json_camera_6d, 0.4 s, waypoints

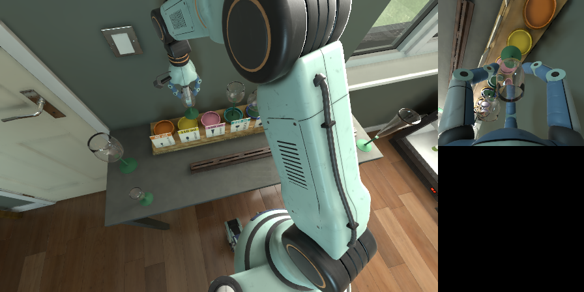R -116 -183 657, 1 48 88, -23 -85 47, 43, tips 0 -30 146, 26 15 146, -25 14 146. Base. Head -14 62. Camera 717, 0 -47 -88
{"arm": {"position": [-0.116, -0.183, 0.657], "rotation": [-0.973, 0.207, -0.102, -0.231, -0.853, 0.468], "gripper": 0.043, "thumb": [0.000, -0.030, 0.146], "index": [0.026, 0.015, 0.146], "middle": [-0.025, 0.014, 0.146]}, "base": [0.000, 0.000, 0.000], "head": [-0.240, 1.086]}

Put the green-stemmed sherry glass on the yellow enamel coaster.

{"arm": {"position": [-0.146, -0.165, 0.715], "rotation": [-0.973, 0.206, -0.108, -0.232, -0.856, 0.462], "gripper": 0.029, "thumb": [0.000, -0.020, 0.142], "index": [0.012, 0.005, 0.140], "middle": [-0.012, 0.007, 0.141]}, "base": [0.000, 0.000, 0.000], "head": [-0.238, 1.086]}
